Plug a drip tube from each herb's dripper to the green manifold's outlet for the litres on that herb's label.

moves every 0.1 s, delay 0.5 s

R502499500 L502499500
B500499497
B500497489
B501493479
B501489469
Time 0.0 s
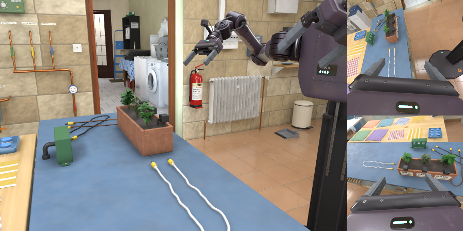C516 R519528529442561446437507577110e611523606 L571514408459567562591532525110e681472389

B501486459
B501483450
B501481442
B501479435
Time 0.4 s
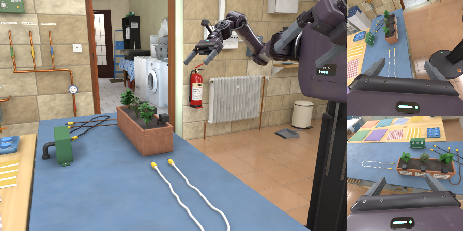C516 R520528533440561448439507579110e612523607 L569514410461567563592532523110e679472389

B501477430
B501475426
B500475423
B500475422
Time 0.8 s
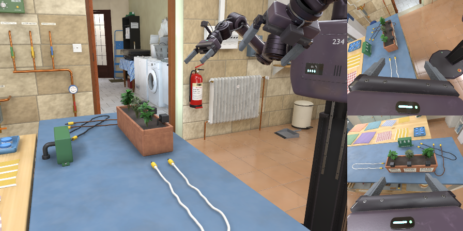C516 R520528560433561458452507587110e624523619 L549514431472567569595532509110e653472393

B501474422
B501474424
B501476427
B501478432
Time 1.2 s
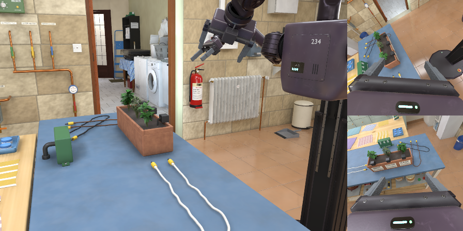C516 R527528593426561472470507595110e637523629 L530514461486567573594532490110e629472401

B501480438
B501482445
B501484453
B501487462
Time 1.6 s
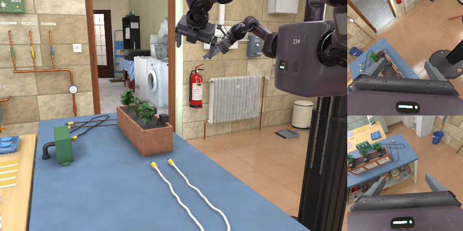C516 R546528635421561492496508600110e665523641 L515514506505567574588531465110e591472425

B500491472
B500495482
B500498492
hold
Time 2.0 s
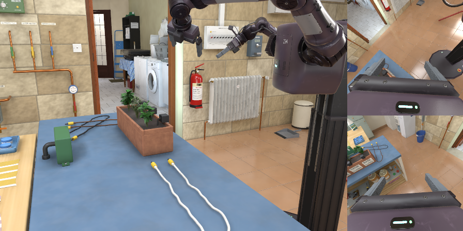C516 R563528656421561504511508599110e679523643 L512514534517567572582531452110e576472440

hold
hold
hold
hold
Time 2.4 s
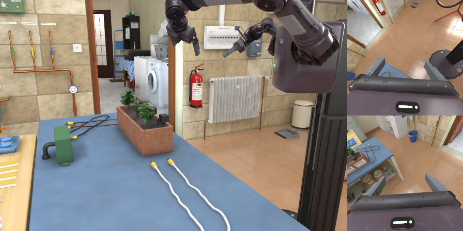C516 R572528665421561510519508598110e689523644 L512514548522567571578531446110e567472451

hold
hold
L500502495500499500460
L499505491500498499460
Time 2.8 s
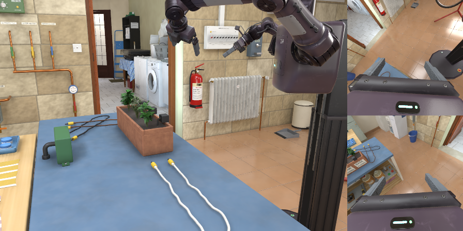C516 R572528665421561511519507598110e689523644 L511514547522567571578532446110e567472451

L498509484500496499460
L497513478500494498500
L494517470500492497460
L493522464499491497460
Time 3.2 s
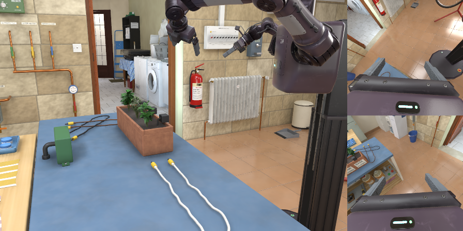C516 R572528665421561511519508598110e689523644 L511515547522567571578531446110e567472451

L492525459499490497460
L491526457500489496469
L490528455500488496500
L491528456500488496500
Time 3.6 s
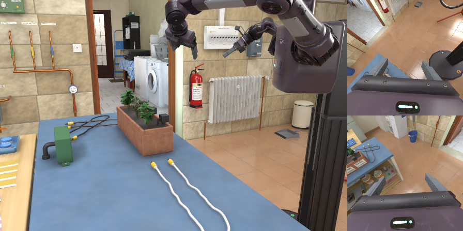C516 R572528665421561510519508598110e689523644 L509521538518566573584529453079e569475444

L491528456500488496500e509519483
L491528456500488496500e508520485
L491528456500488496500e507521487
L491527456500488496500
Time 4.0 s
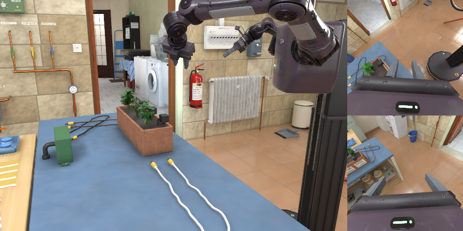C516 R572528665421561511519507598110e689523644 L505532519509566575592524468033e575481435

L490527456501488496500
L490527456501489496500
L491528456501488496500e505516493
L491528456501488497500e504518494
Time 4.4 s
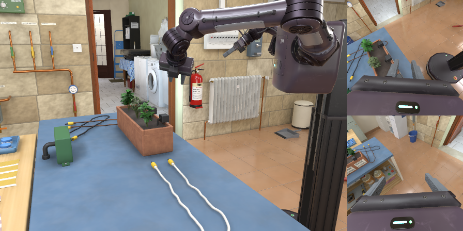C516 R572528665421561511519507598110e689523644 L500545500499565576597518486033e579490427

L490528456501488497500
L490527457502488496500
L490527457502488497500
L491527458502488497500
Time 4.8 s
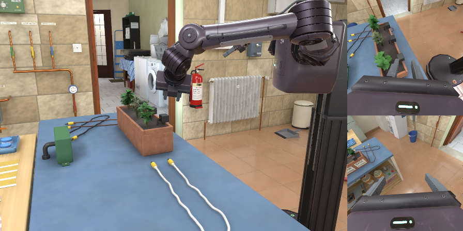C516 R572528665421561511519507598110e689523644 L496556483491565576599512501033e582495424

L491528463502489497500
L492528470502490498500
L493527479501492499500
L494525487501495499500
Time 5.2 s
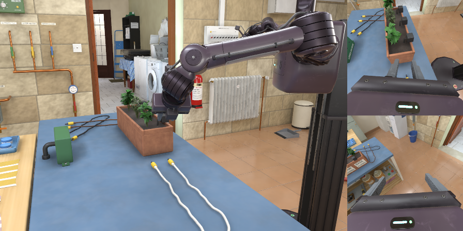C516 R572528665421561511519507598110e689523644 L491570461479563575597506522033e583503421

L495522495500497499500
L497518500500498500500
L499512503
L500507502
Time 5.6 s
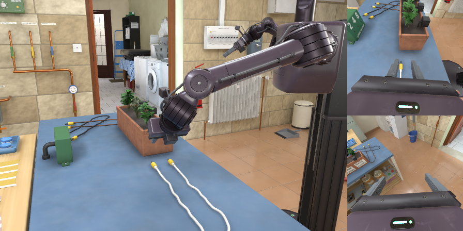C516 R572528665421561511519507598110e689523644 L487581448472562573594501535033e582508422

hold
hold
L501499501
hold
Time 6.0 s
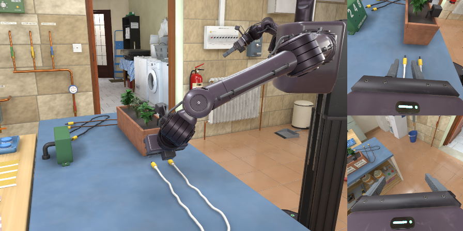C516 R572528665422561511519507598110e689523644 L485591446469561573592500539033e578515424

hold
hold
hold
L502498501
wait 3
L499507505
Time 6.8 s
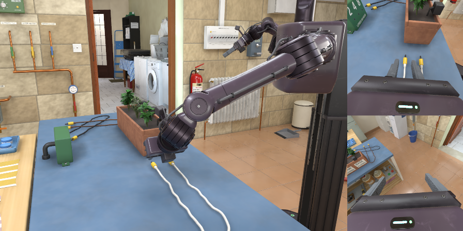C516 R572528665421561511519507598110e689523644 L485592446469561573592500539033e578515424

L497516510499499499500
L497521513
L496520513
L497515510
L499509507
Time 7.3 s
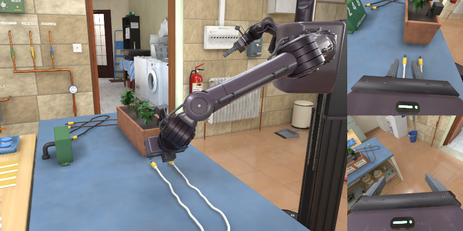C516 R572528665421561511519507598110e689523644 L485592447469562573592500539033e578515424

L500503503
hold
hold
L501499500500500500466
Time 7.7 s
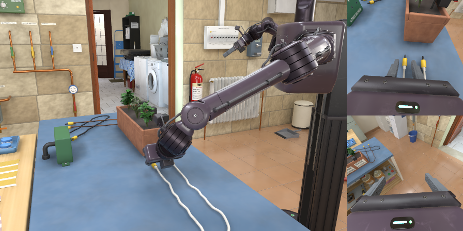C516 R572528665422561511519507598110e689523644 L483601452470562572592499540033e575520427

hold
hold
hold
hold
hold
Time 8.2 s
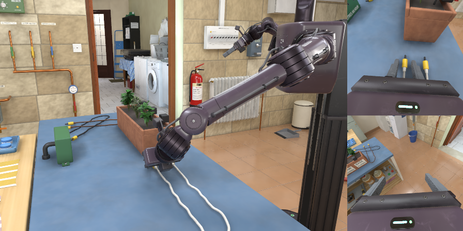C516 R572528665421561511519507598110e689523644 L483603453469562572592499540033e575521428

hold
hold
hold
hold
hold
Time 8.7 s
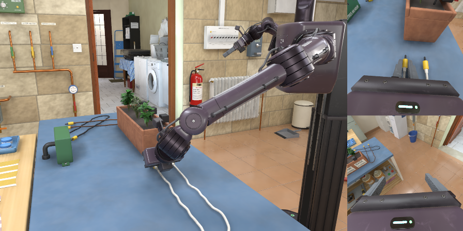C516 R572528665421561511519507598110e689523644 L483603453469562572592499540013e574521428

L501494500
L501488500
L501478501
L501470501
L501472500
L502480501
L501489501
hold
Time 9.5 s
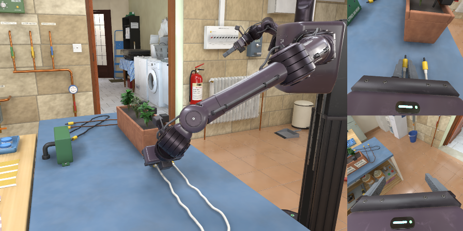C516 R572528665422561511519507598110e689523644 L483600453469562572592499540013e576518426

hold
hold
R497500499500499500460 L504496503500498500500
R492501497500498500460 L507490506500495500500
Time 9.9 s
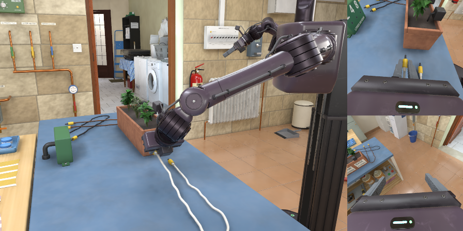C516 R572528665421561511519507598110e689523644 L483589453469562572592500540013e578513424

R485503495500496500460 L512483511500492501500
R478504493500493500500 L517476516500489500500
R468505490501491500460 L522469520500485500500
R461506488501490500460e468489531 L525465523500482500500
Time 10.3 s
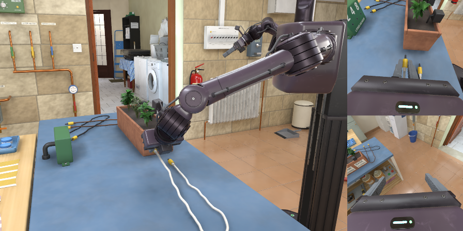C516 R572528665422561511519507598110e689523644 L483589453469562572592499540013e578513424

R457508484501488500460e465490530 L526465524500482500500
R455508481501487500460e460490529 L526465525500482500500
R455509476501487500460 L526465525500482500500
R457508472501487500467 L524467525500482501500
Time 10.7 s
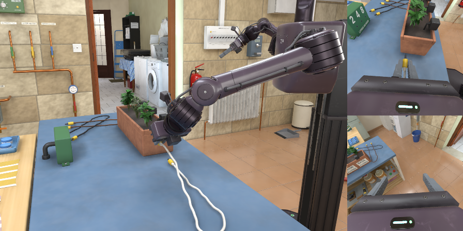C516 R563529662421561504511507599083e682519652 L488581459459563566585500553013e595511415

R460509468501487500500 L519474528500482500500
R462508465501486501500 L513482532501482500500
R463509463500487501500 L504491538500482501500
R464509462500487500500 L498499542500482500500
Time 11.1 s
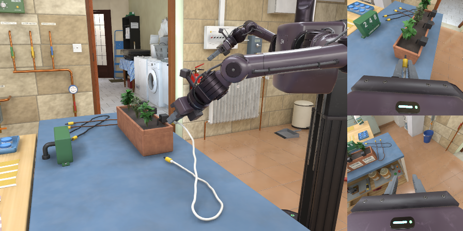C516 R543533654422562490492506600026e665514665 L499565469441562551566500575013e614512411

R465509462501487500500 L494504544500482500500e429480518
R466509463501487500500 L493507543500482500500e420479531
R469508466501488501500 L493506540500482500500e419483545
R471507468501489501500 L495506539500483500500e422483559
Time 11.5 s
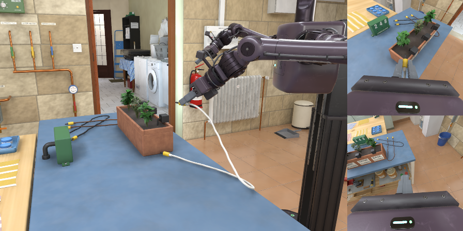C516 R527537642425562477474505597000e651511670 L506556480430562536546500589013e615512411

R473506469501490501500 L495505538500484501500
R474506469500490500500 L495506537500485501500e444485574
R474506470500490500500 L496508536500485500500e459468582
R472507468501489501500 L494511534500484500500e473459591
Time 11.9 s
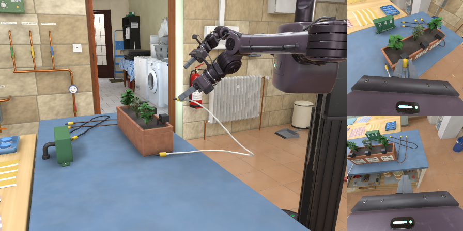C516 R509542623433563462454504588000e624510673 L503558501423562513517500599013e579504424

R471508466501488501500 L492514533500483500500e486467592
R470509463501488501500 L489520530500483500500e494486584
R470509460501488501500 L486524525500484500500e499503572
R471510457501487500500 L487523517501488500500e502509554
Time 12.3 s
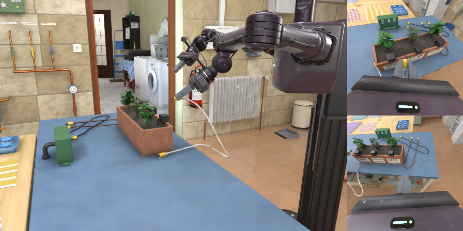C516 R498545611438563453442503581000e611510670 L501561516421561498497500600013e558498447

R473511456501487500500 L488518509501492500500e503509537
R477512457501488501500 L491511503501495500500e502507521
R480512459501489501500 L495505499e500506509
R483514463501491501500 L498502499e500502502
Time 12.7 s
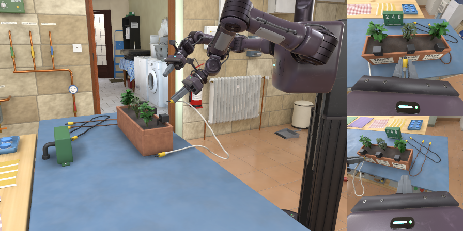C516 R484549597447563443428502569000e592510662 L496567531424561477472501596013e550485486

R486515467500493501500 L500500499e499503501
R489516473500496501500
R491516479500498501500
R495514484
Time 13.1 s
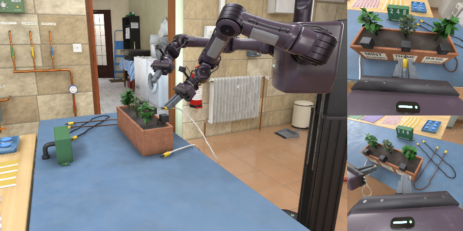C516 R470556576461564434414501552000e570510642 L490576536428561467458500591013e551488503

R497511489
R498507492
R500504495
R501502497
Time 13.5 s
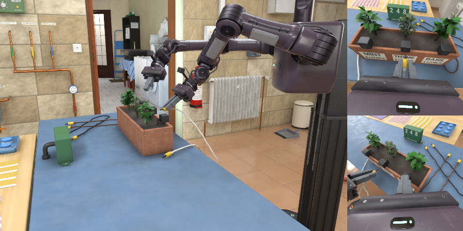C516 R464562564467564431410500544000e563511631 L489576536428561467458500591013e551488503

hold
hold
hold
hold
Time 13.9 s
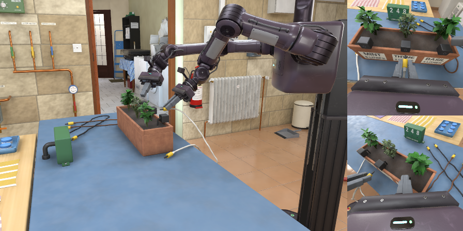C516 R462567558467564430410500543000e560513625 L489576536428561467458500591013e551488503

hold
R503498498 L501499498
R504498498
hold
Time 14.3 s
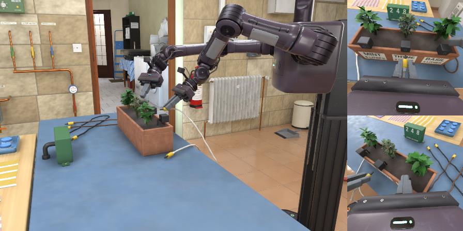C516 R461568558467564431410500543000e560513625 L489576536428561467458500591013e551488503

L502500499
hold
hold
L501499499
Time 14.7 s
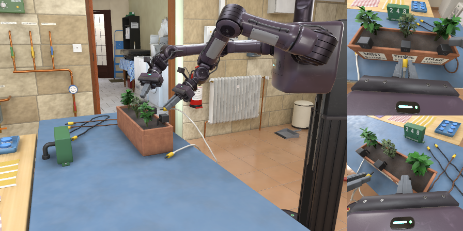C516 R462568558467564431410500543000e560513625 L489576536428561467458500591013e551488503

hold
hold
hold
hold
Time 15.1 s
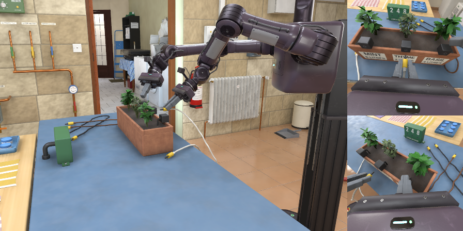C516 R462568558467564431410500543000e560513625 L489576536428561467458500591013e551488503

R502502499
R502505500501499500500 L500499498
R502507500 L499499498
R502505499 L498499498
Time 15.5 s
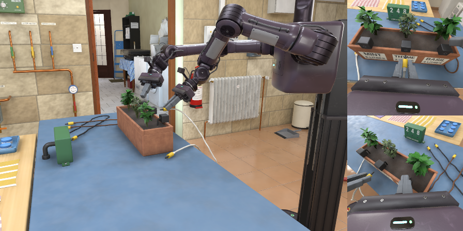C516 R462568558467564431410500543000e560513625 L489576536428561467458500591013e551488503

R502505499 L498499497
R502504500 L498499497500500501500
R502505500 L496499497
R502507499 L494499496
